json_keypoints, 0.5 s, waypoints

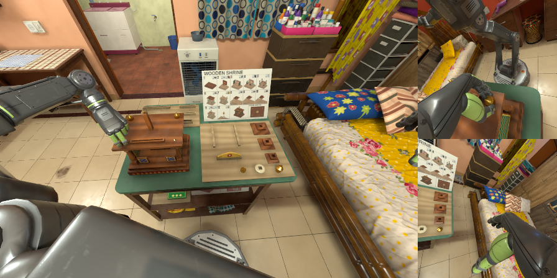R 410 -320 1182, 0 0 -100, 96 -26 0, 96, tips 15 -12 123, 21 106 124, 4 106 125, -13 107 122, -28 104 102. L 325 463 980, 1 1 -100, 43 90 1, 16, tips 16 -30 124, 23 -61 125, 5 -62 124, -10 -43 56, -22 -42 51. Base. Head 18 50. Camera 95 25 1418, 61 20 -77, 31 -95 0
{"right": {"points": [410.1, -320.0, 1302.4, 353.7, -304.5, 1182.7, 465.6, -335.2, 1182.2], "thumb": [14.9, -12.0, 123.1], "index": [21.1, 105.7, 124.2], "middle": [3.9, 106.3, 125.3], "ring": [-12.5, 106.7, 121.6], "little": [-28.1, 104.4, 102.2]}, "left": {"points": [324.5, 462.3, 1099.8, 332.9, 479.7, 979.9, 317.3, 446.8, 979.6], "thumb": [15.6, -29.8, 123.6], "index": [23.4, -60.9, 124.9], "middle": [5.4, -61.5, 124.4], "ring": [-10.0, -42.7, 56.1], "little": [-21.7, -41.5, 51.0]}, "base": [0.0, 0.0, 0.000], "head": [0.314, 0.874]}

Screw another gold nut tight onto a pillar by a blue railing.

{"right": {"points": [410.1, -320.5, 1302.3, 353.8, -304.9, 1182.5, 465.7, -335.5, 1182.1]}, "left": {"points": [325.3, 461.9, 1099.1, 335.7, 463.0, 979.1, 314.3, 462.3, 979.1], "thumb": [16.4, -51.6, 115.7], "index": [21.6, -50.0, 121.0], "middle": [5.3, -50.5, 119.6], "ring": [-10.1, -42.3, 56.2], "little": [-21.0, -40.9, 51.6]}, "base": [0.0, 0.0, -0.001]}
